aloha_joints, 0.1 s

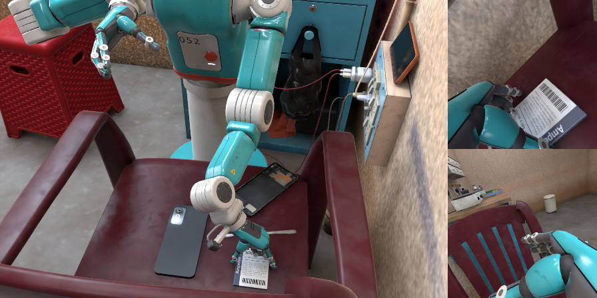R joints 113 30 -65 122 -143 91 -33, 445 6 825, 57 74 -36, 78 -62 -3, 63, tips 10 -8 81, 14 69 82, 3 70 83, -8 70 80, -19 69 68. L joints 59 0 -13 45 -31 -85 112, 485 199 435, 20 3 -98, 9 -100 -1, 47, tips 10 8 81, 10 -69 82, 4 -29 49, -7 -27 43, -14 -26 39. Torso joints 18. Camera 904 251 1110, -72 -18 -68, -23 97 -1
[1.038, -0.007, -0.219, 0.784, -0.548, -1.485, 1.953, 0.74, 0.010, 0.008, 0.081, 0.010, -0.069, 0.082, 0.004, -0.029, 0.049, -0.007, -0.027, 0.043, -0.014, -0.026, 0.039, 1.973, 0.517, -1.129, 2.136, -2.495, 1.584, -0.582, 1.00, 0.010, -0.008, 0.081, 0.014, 0.069, 0.082, 0.003, 0.070, 0.083, -0.008, 0.070, 0.080, -0.019, 0.069, 0.068, 0.018]

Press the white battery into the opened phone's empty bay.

[1.050, -0.011, -0.219, 0.734, -0.551, -1.454, 1.974, 0.74, 0.010, 0.008, 0.082, 0.010, -0.069, 0.082, 0.004, -0.029, 0.049, -0.007, -0.027, 0.043, -0.014, -0.026, 0.039, 1.973, 0.517, -1.129, 2.136, -2.495, 1.584, -0.582, 1.00, 0.010, -0.008, 0.081, 0.014, 0.069, 0.082, 0.003, 0.070, 0.083, -0.008, 0.070, 0.080, -0.019, 0.069, 0.068, 0.018]
